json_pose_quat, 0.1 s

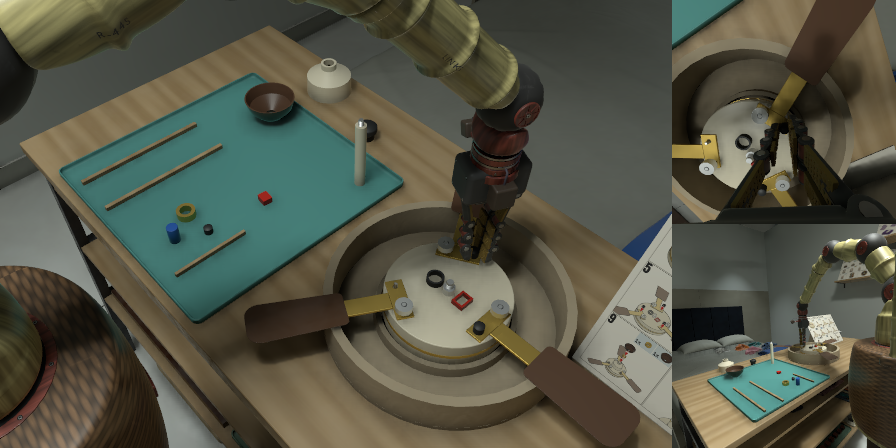R 691 -146 95, 0 0 -100, 93 -37 0, 14. Base. Camera 135 -542 868, 40 54 -74, 79 -61 -1
{"arm": {"position": [0.691, -0.146, 0.095], "rotation": [0.000, 0.827, 0.562, 0.001], "gripper": 0.014}, "base": [0.000, 0.000, 0.000]}

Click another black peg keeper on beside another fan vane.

{"arm": {"position": [0.691, -0.146, 0.093], "rotation": [0.001, 0.827, 0.562, 0.001], "gripper": 0.025}}
